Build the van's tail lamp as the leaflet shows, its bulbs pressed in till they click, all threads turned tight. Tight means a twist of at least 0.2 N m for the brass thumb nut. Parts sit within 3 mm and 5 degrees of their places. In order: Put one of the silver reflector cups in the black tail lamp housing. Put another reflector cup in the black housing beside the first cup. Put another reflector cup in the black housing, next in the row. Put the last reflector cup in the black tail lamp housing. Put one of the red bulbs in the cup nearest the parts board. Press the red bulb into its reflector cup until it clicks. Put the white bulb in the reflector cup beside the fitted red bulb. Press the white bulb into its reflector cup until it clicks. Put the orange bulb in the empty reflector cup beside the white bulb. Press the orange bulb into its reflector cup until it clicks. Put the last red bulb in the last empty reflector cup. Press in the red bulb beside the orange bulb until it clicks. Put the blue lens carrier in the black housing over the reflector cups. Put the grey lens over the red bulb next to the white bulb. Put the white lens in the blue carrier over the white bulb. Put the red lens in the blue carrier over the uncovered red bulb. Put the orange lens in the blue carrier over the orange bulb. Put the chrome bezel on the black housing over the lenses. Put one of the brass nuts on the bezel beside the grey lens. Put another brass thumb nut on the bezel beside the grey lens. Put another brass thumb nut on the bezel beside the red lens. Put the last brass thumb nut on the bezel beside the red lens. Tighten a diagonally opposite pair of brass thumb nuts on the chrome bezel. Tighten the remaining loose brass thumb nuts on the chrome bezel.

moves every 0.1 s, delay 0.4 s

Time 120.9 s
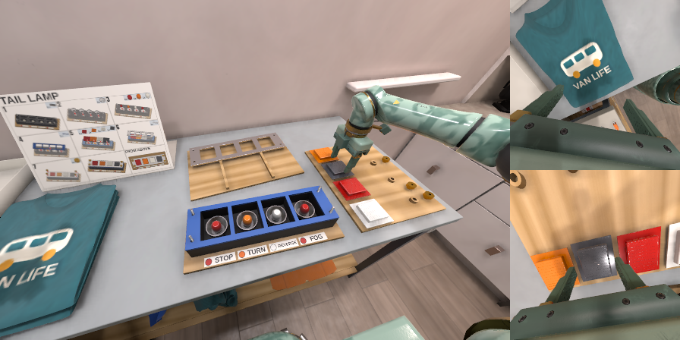C546 R575609360500600499526499403070e613547298 L374567273500600500589500455110e365537206 E486546

hold
hold
R500497499
R500484498500500500492
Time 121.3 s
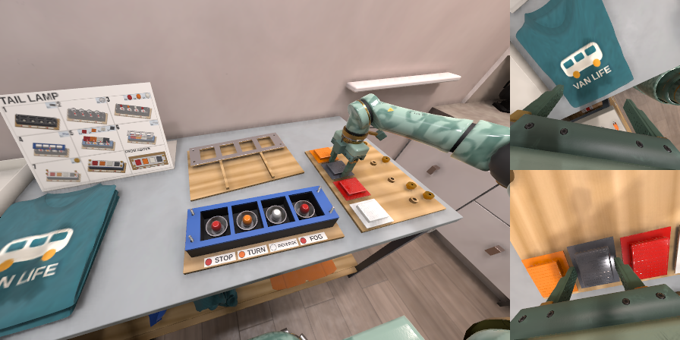C546 R575612360501600499525499403055e613548299 L374567273500600500589500455110e365537206 E486546

R498468497
R490456489e505480496
R483452481500498500500
R481463479500488500500
R482477478499476500500
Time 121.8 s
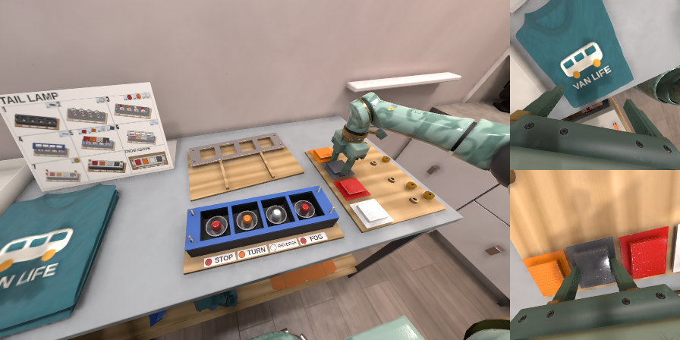C546 R575608359501600499525499403055e613545298 L374567273500600500589500455110e365537206 E486546

R481487478499470500500
R479490476500468500500
R476492473500468501500
R474495470499468501500
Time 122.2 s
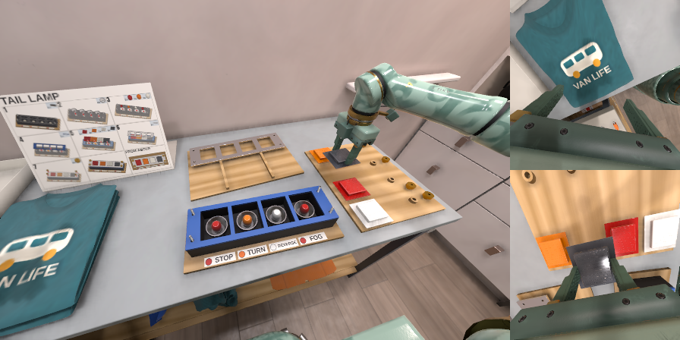C546 R568591352501600500538500407055e615539297 L374568274500600500589500455110e365537207 E486546

R473497469499468500500
R472499468500469500500
R470499466500468500500
R470500466499468500500
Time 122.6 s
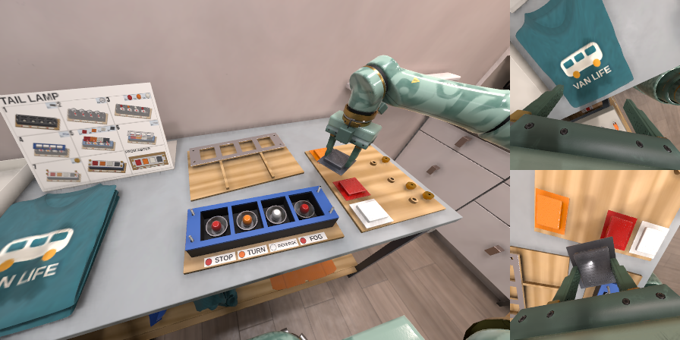C546 R559587341501600501576500435055e616537296 L374568274500600500589500455110e365537206 E486546

R472501468499469501500e487494510
R474502471499470501500
R479504476500477501500
R485508482500485500500
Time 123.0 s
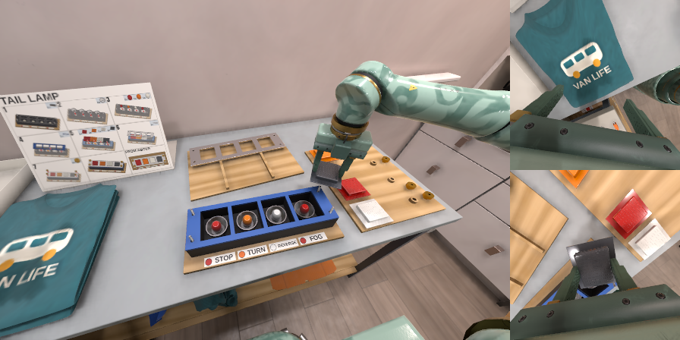C546 R547586327501600501598499478055e612536299 L374568274500600500589500455110e365537206 E486546

R492510490499493500500
R497509497
R500506499
R500504499
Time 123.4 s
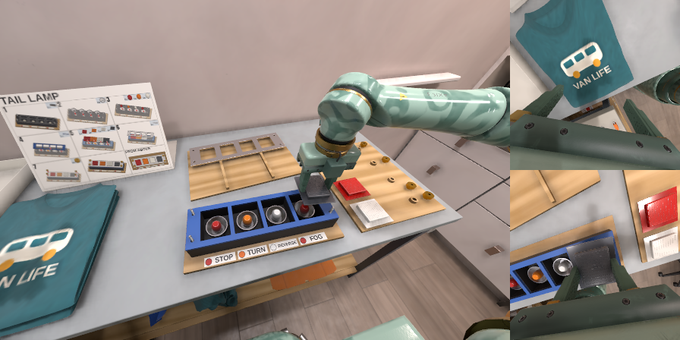C546 R537588315501600501598499517055e608535303 L374567274500600500589500455110e365537206 E486546

R500501500501500500500
hold
hold
hold
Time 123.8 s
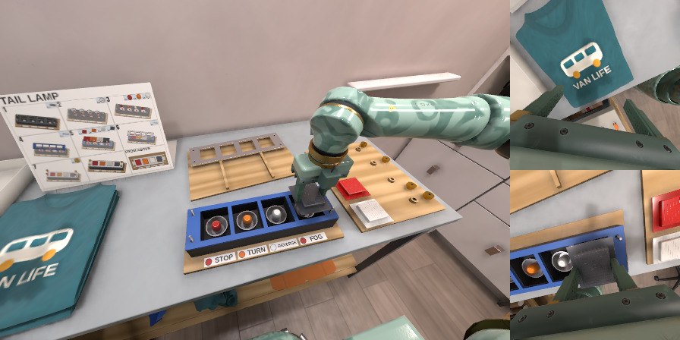C546 R535592314501600500598499521055e607537303 L374567273500600500589500455110e365537206 E486546

R500508499
R500516499
R500516500
R500511500
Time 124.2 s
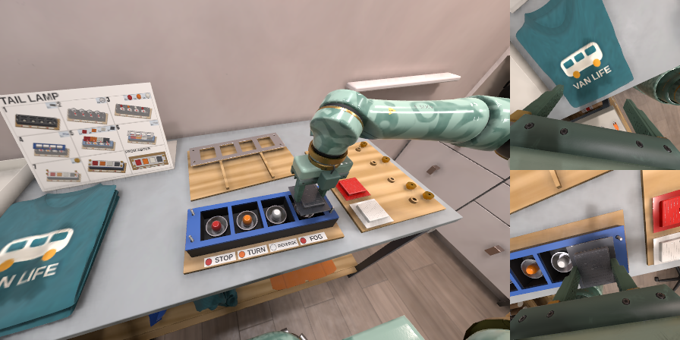C546 R535592314501600501598499521055e607537303 L374567273500600500589500455110e365537206 E486546

R501507499
R501505499
hold
R500501500
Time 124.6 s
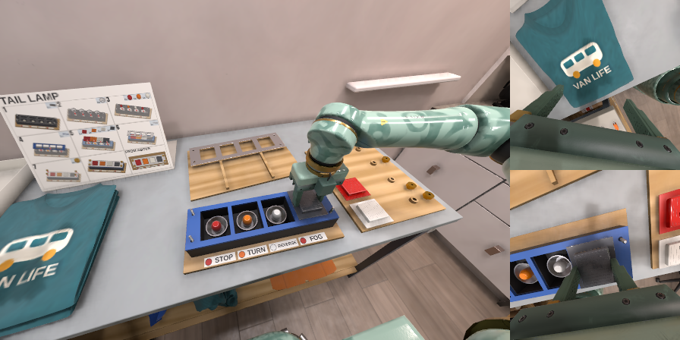C546 R535598314501600501598499521055e607540304 L374567273500600500589500455110e365537206 E486546

hold
hold
R500501500500500500510
R500501500500500500509
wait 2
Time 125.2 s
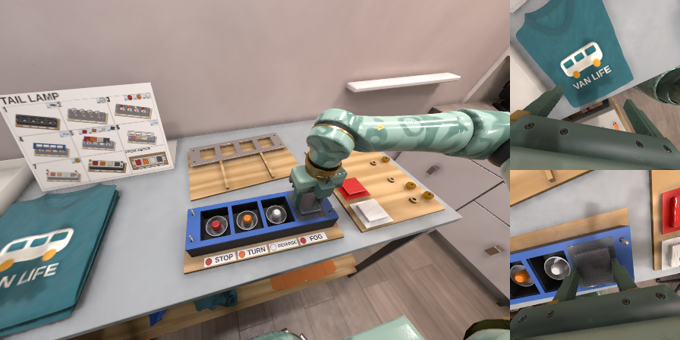C546 R535600314501600501598499521055e607540304 L374567274500600500589500455110e365537207 E486546

R501491499
R501476499
R507469501500505500506
R517471503500514500500
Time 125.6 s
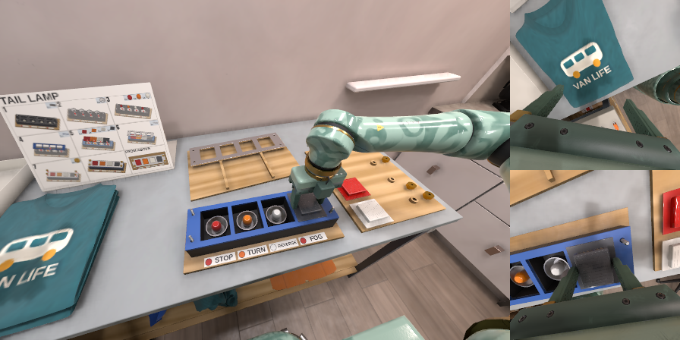C546 R535600314501600501598499521064e607540304 L374567273500600500589500455110e365537206 E486546

R526480505500523500500
R532491505500528500500
R535498505500530500500
R535500504500531500500
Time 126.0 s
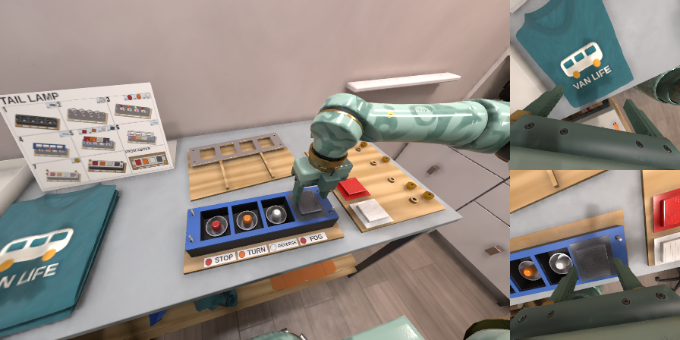C546 R537590314501600501599499516070e610536301 L374568274500600500589500455110e365537206 E486546

R535500503500531500500
R536500501500530500500
R536500500500531500500
R536500499500531499500
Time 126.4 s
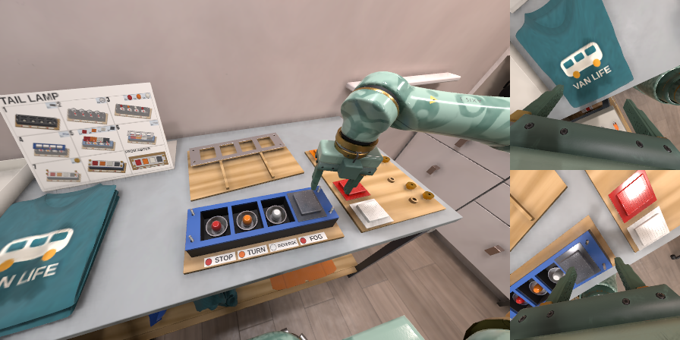C546 R551587317500600501596500473070e621537290 L374567273500600500589500455110e365537206 E486546

R536499498500530499500
R536499496499530500500
R533506495499529500500
R529516495500527499500
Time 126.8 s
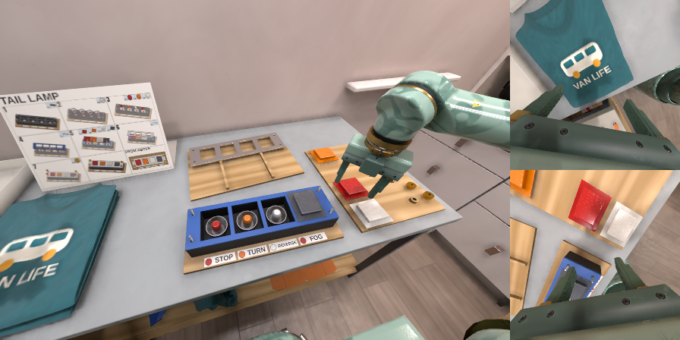C546 R567587317500600500574500433070e629539278 L374567274500600500589500455110e365537206 E486546

R521525497500519499500
R511531498500508500500
R504528499
R501518499
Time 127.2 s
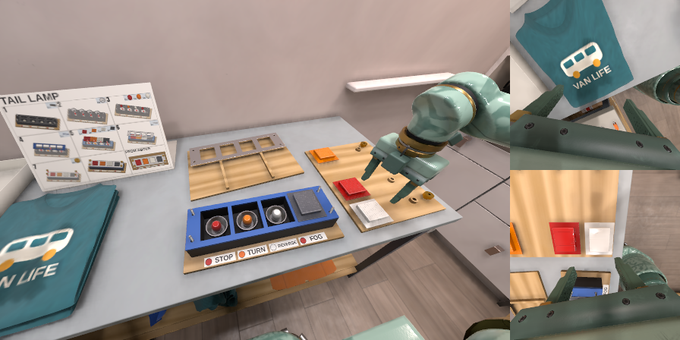C546 R581589316500600500537500407070e635540265 L374567274500600500589500455110e365537206 E486546

R500509499
R500504500
R500502500
hold
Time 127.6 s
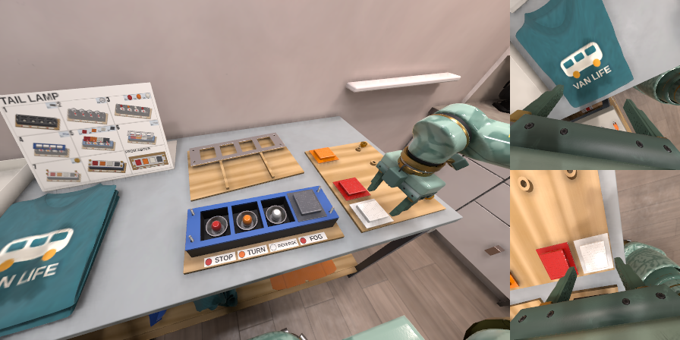C546 R586601315500600499525499403070e636541262 L374567273500600500589500455110e365537206 E486546

hold
hold
R499509500
R499518500500501500500
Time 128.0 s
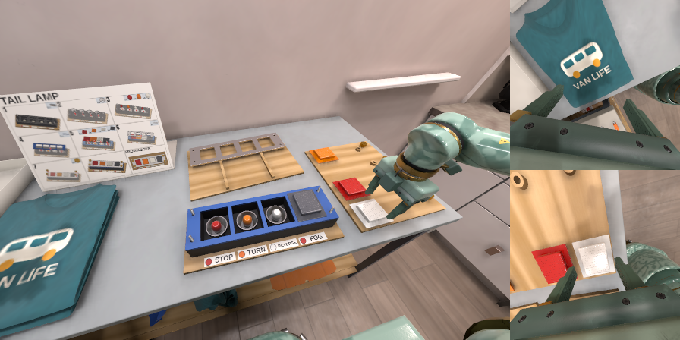C546 R586603315500600500526500403070e636541263 L374567274500600500589500455110e365537206 E486546

R500519500
R500516500
R500511499
R500506499501500500479
hold
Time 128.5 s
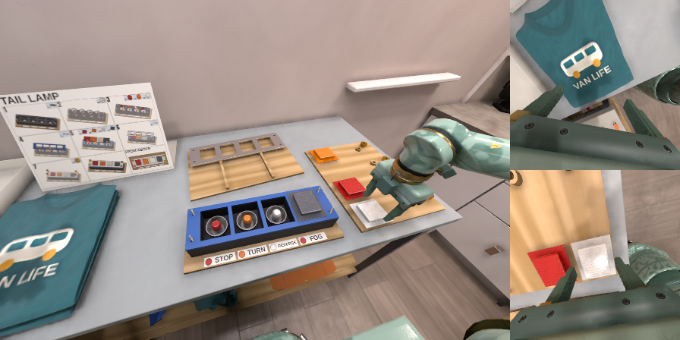C546 R586608315500600499525499403070e635542264 L374567274500600500589500455110e365537206 E486546

R500500500
R500500500
R500498500
R500485500500500500492
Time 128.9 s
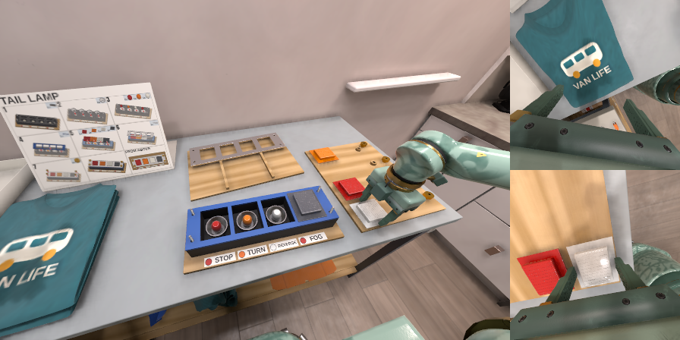C546 R586612315500600500525500403055e635542264 L374567274500600500589500455110e365537206 E486546

R499468500
R495453500500499500500
R488447501499496500500
R475458503499486499500
R463472504500475499500
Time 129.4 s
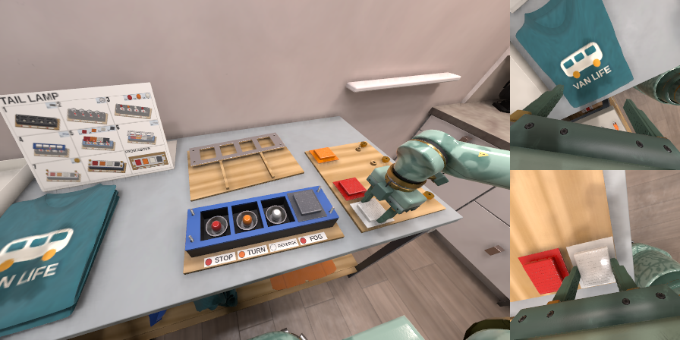C546 R586608315500600500525500403055e635541263 L374567273500600500589500455110e365537206 E486546

R455486504500469500500e482493541
R450495503500468501500
R449499502500468501500
R449500499499469501500
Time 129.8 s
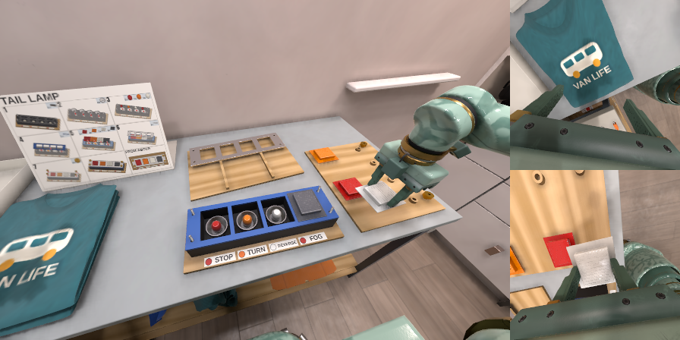C546 R578589316501600500539500408055e632540272 L374567274500600500589500455110e365537207 E486546

R450500497500469501500
R449500495500468501500
R449500492500469501500
R450500490500469501500e459493531
